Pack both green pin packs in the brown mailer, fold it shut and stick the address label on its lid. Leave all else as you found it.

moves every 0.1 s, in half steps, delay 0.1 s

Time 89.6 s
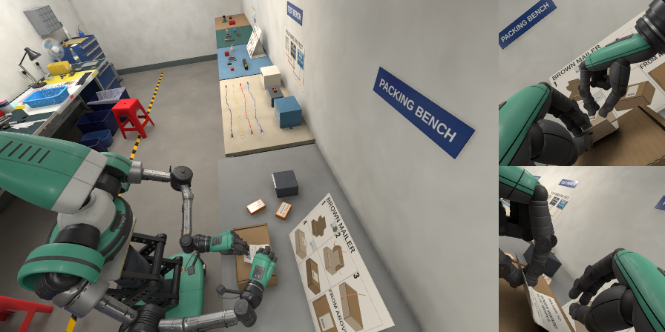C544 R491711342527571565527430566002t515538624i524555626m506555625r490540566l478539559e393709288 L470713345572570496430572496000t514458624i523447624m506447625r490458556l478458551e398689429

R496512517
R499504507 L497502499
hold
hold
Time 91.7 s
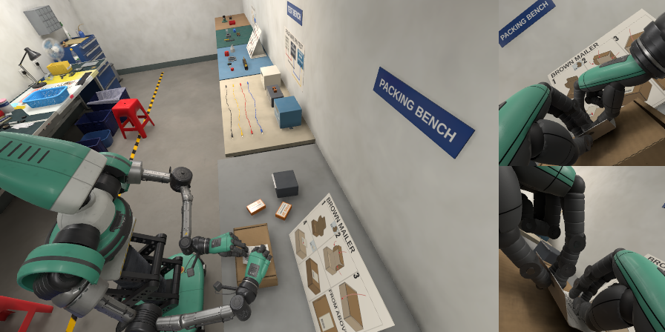C544 R487718346528570566527429565000t516546622i524556626m506556625r490540566l478539559e389713290 L469715344572570496430571496000t515459624i524447624m506447625r490458556l478458551e397690429

Rt499479505
Rt497478504 L503502501500500500500
Rt494477504 L502500499
Rt493476504
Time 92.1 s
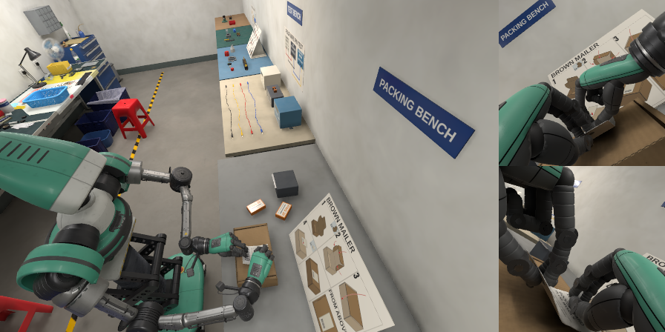C544 R489718346527570566527429565000t520544622i524556626m506556625r490540566l478539559e391712291 L469715344572569496430572496000t515459624i524447624m506447625r490458556l478458551e397690429

Rt492476505 Lt500496498i499503499m500501499
Rt491475505 L500498500t499500500i499500500m500501500
Rt491474504 L498496501t500501500i500499500m500499500
R505518502t490473504 L496496500t500501500i501498500m500498500
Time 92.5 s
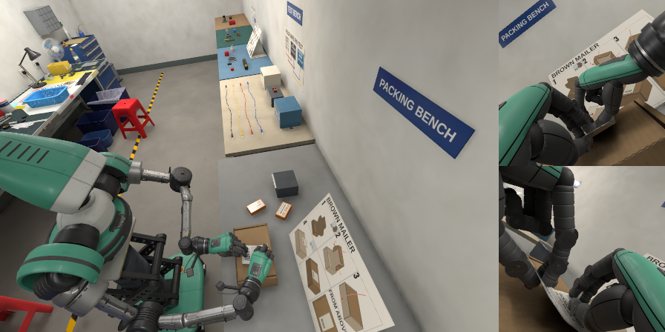C544 R489718347527570566527429565000t519542623i524556626m506556625r490540566l478539559e391712291 L468715344572569496430572496000t514460624i523447625m506447625r490458556l478458551e397690429

Rt489473504 L495494498t500502500i501497500m500497500
R504516500t488472504 L495494498t500503500i500497500m500497500
Rt487472503 L488492496t500510500i500491500m500491500r500500503l501502502
R504518500t486472503 L479490496t501515499i500488500m500488500r500501504l501503503
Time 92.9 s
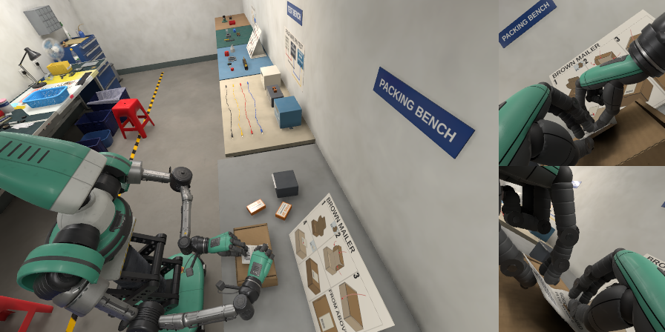C544 R489717347527570566527429565000t519541623i524556626m506556625r490540566l478539559e391712291 L468714345572570497430572496005t515463624i524443624m506443625r490458556l478458551e397690429

R504518500t485472503 L472490494t500516499i500491501r501503504l500502505
R503516501 L467488492t501513499r500501505
L470486506t501509499r500501505l500500503
R500518500 L477482533t500502500i500499500r500499503e496490538
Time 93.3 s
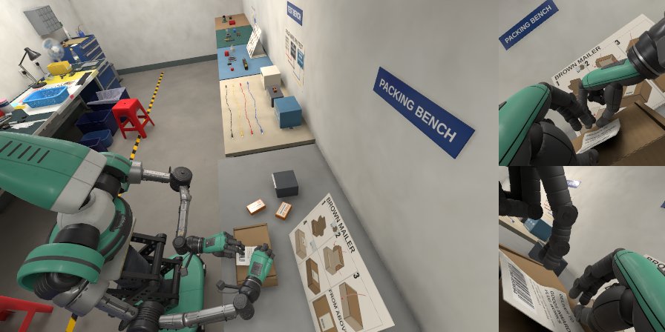C544 R490716347528570566526429565002t508539624i524556626m506556625r490540566l478539559e391711291 L463712344572569496431572496032t515479623i524432625m506432625r490460562l478461556e397691430

R502518499t497474502 L485480564502502499500t500496501r500500502l501500502e491482568
Rt499474502 L485474586t500494501r500500502e482478589
Rt500475502 L481470598504502499500t500495501l500500502e472476597
Rt502475503 L480468601l500500501e465470600
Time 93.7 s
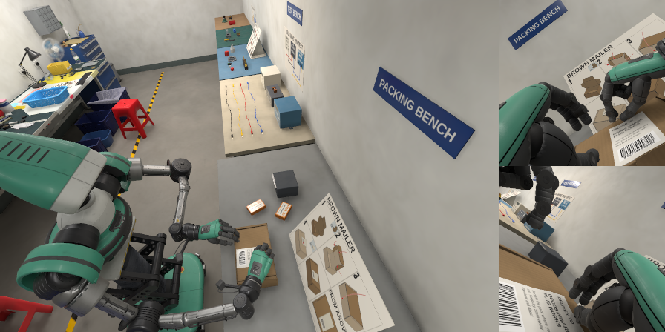C544 R490716347528570566526429565003t508538623i524556626m506556625r490540566l478539559e391711291 L458707358572569496431572497030t515477624i524432625m506432625r490460566l479461558e394688442

R501516497t503476504 L484466601504502499500e457466597
Rt505476504 L490462599e449462594
Rt506477504 L499460589
Rt507477504 L505466567502500499500
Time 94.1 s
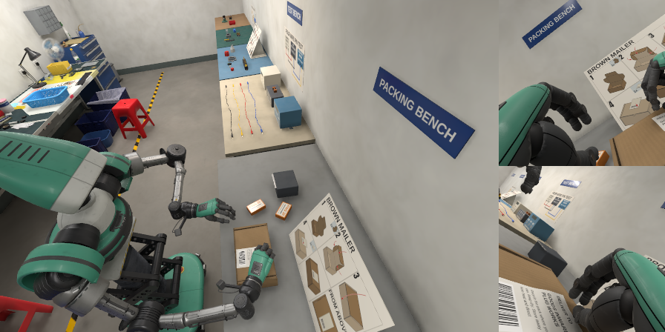C544 R490716347528570566526429565004t510537624i524556626m506556625r490540566l478539559e392711291 L455700379573568496432573500028t515475624i524432625m506432625r490460566l478461559e386681462

Rt507478504 L507478540
Rt508478503 L505490517
Rt509478503
Rt509478503
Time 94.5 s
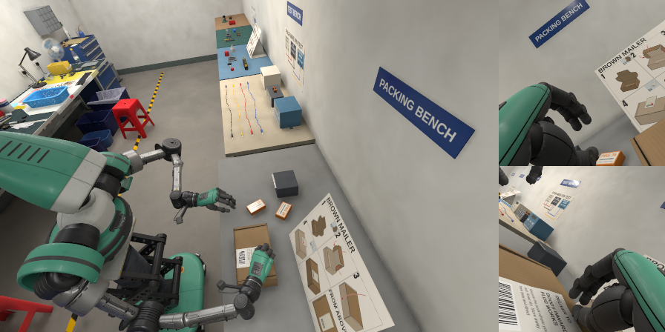C544 R490716347528570566526429565003t511538624i524556626m506556625r490540566l478539559e392711291 L456696386573568497432573500028t515475624i524432625m506432625r490460566l478461559e380677470

Rt510478503
Rt510479504
Rt511479504
L502502499
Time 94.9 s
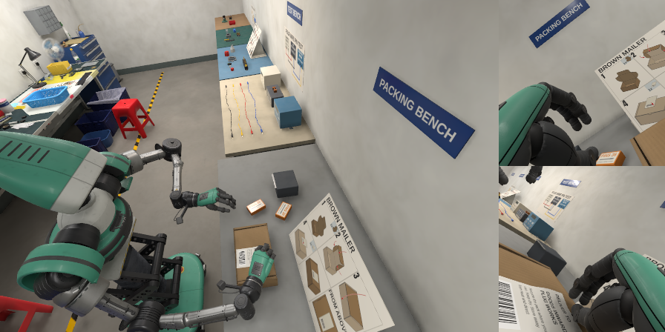C544 R491716347528570565526429565003t512538624i524556626m506556625r490540566l478539559e392711291 L456696386573568497432573500028t515475624i524432625m506432625r490460566l478461559e380677470

Rt511479503
Rt512479503
R493516503t512480503
Rt512480503
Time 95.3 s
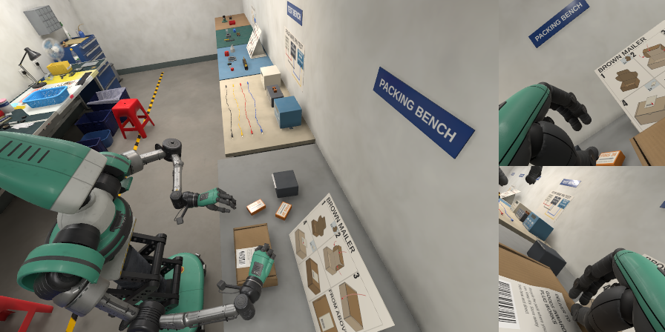C544 R491716347528570565526429565003t513538624i524556626m506556625r490540566l478539559e392711291 L456696386573568497432573500028t515475624i524432625m506432625r490460566l478461559e380677470

R500500500500500500500t512480503
R501502502498500501500
R500504504499500503500t505483503
R495504504t500487502
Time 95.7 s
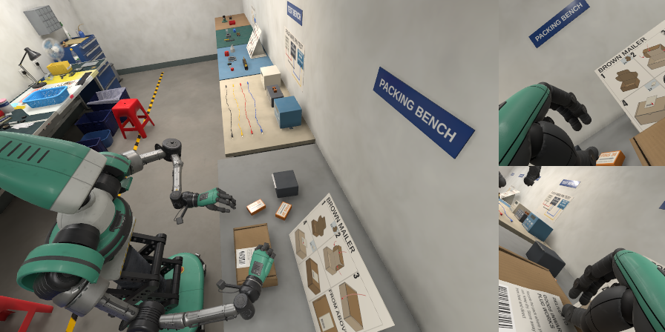C544 R491715347529570565526429565009t523532625i524556626m506556625r490540566l478539559e392711291 L456696386573568497432573500028t515475624i524432625m506432625r490460566l478461559e380678470

R494498502t499489502
R487496501t498491502
R480496499t497494501
R477500496t499498501 L500500500
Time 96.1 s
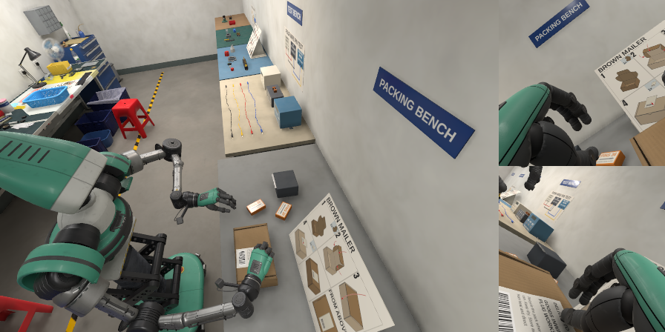C544 R488714347528571565527429565013t521527627i524556626m506556625r490540566l478539559e390712290 L456696386573568497432573500028t515475624i524432625m506432625r490460566l478461559e380677470

R477504496t498501500
R484504498t497503500
Rt497504499
Rt497504499
